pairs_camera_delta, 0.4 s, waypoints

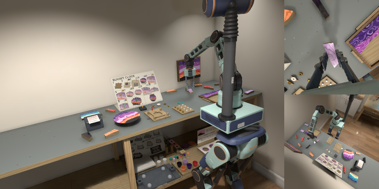R 434 -55 1704, 10 94 33, 99 -6 -14, 33. Base. Camera 648, -11 -94 -33

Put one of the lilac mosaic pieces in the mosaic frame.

position x=+109 y=-7 z=-12 rotation rx=+3.6 ry=+32.8 rz=+11.0 grip=-33 | base forward=+0 left=+0 turn_left=+0.0
